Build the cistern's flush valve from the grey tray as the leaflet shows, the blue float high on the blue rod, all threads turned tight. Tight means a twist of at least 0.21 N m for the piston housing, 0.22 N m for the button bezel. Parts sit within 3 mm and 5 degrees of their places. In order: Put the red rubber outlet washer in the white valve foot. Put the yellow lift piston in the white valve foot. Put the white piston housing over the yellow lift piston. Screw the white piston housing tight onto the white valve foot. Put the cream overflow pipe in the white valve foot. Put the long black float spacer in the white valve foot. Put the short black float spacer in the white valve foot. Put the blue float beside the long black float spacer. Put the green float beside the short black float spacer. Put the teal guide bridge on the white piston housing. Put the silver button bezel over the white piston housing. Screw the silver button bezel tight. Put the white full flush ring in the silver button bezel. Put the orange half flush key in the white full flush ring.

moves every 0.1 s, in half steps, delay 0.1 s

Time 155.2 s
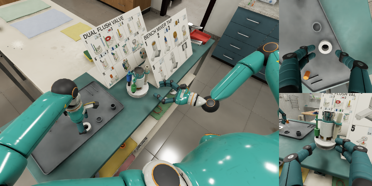C553 R534643361414524546544486589050t500466646i512533647m488534647e635586369 L448652318500600500529500404051t500534646i512466647m488466646e441577246

L500532500t500501500
L500518500
hold
hold
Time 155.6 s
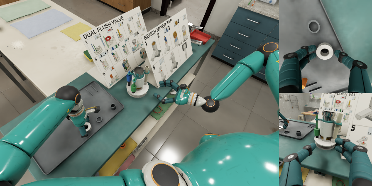C553 R534643361414524546544486589050t500466646i512533647m488534647e635586369 L448657317500600500529500404049t500533645i512467647m488467646e440578247

Lt500496500i500504500m500504500
Lt500495500i500505500m500505500
Li500505500
Lt500495500i500505500m500505500
Lt500495500i500505500m500505500
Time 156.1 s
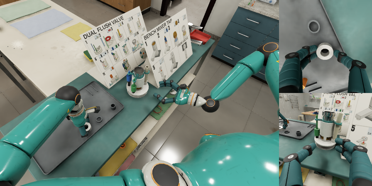C553 R534643361414524546544486589050t500466646i512533647m488534647e635586369 L448657317500600500529500404039t500529645i512472647m488472646e440578247

Lt500501500i500501500
Lt500497499i500503499m500502499
Lt500492498i500506499m500504499
L500498500t500487497i500508498m500506498
L502480502500498500500m500507498
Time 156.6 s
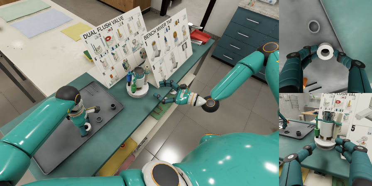C553 R534643361414524546544486589050t500466646i512533647m488534647e635586369 L448657317500600500529500404036t500527645i512474647m488474646e440578246

L507456507i500509498m500508498
L522434522500496500500m500509498
L538422540500492500500
L557424556498490500500t500489497
